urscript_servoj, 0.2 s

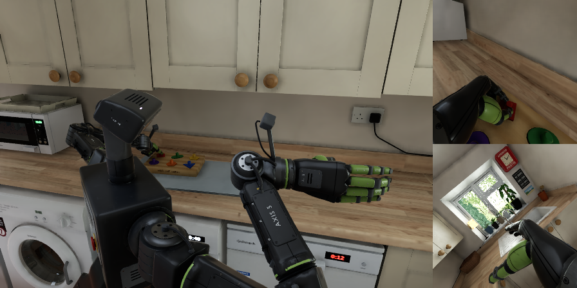R joints 82 70 -31 141 28 -115 134, 402 -376 421, 99 1 -14, 3 -99 14, 96, tips 15 -12 123, 21 106 124, 4 106 125, -13 107 122, -28 104 102. L joints 58 107 -79 98 33 -46 148, 371 729 72, 71 17 -68, 23 -97 -1, 6, tips 16 -31 124, 16 -58 126, 6 -46 62, -10 -43 56, -22 -41 51. Torso joints 404. Base. Camera -110 -678 665, 48 80 -35, 86 -52 0
servoj([1.4283, 1.2247, -0.5352, 2.4669, 0.4963, -2.0070, 2.3443]) # right
rq_move(0) # right
set_thumb([0.015, -0.012, 0.123]) # right
set_index([0.021, 0.106, 0.124]) # right
set_middle([0.004, 0.106, 0.125]) # right
set_ring([-0.013, 0.107, 0.122]) # right
set_little([-0.028, 0.104, 0.102]) # right
servoj([1.0080, 1.8704, -1.3763, 1.7124, 0.5680, -0.7952, 2.5890]) # left
rq_move(239) # left
set_thumb([0.016, -0.031, 0.124]) # left
set_index([0.016, -0.058, 0.126]) # left
set_middle([0.006, -0.046, 0.062]) # left
set_ring([-0.010, -0.043, 0.056]) # left
set_little([-0.022, -0.041, 0.051]) # left
set_torso([0.404])
set_base([0.000, 0.000, 0.0000])

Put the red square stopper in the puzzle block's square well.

servoj([1.4290, 1.2239, -0.5356, 2.4666, 0.4959, -2.0078, 2.3438]) # right
servoj([1.0083, 1.8701, -1.3772, 1.7152, 0.5671, -0.7979, 2.5910]) # left
rq_move(255) # left
set_thumb([0.016, -0.042, 0.121]) # left
set_index([0.018, -0.046, 0.121]) # left
set_ring([-0.010, -0.044, 0.056]) # left
set_little([-0.021, -0.041, 0.051]) # left
set_base([0.000, 0.000, 0.0001])
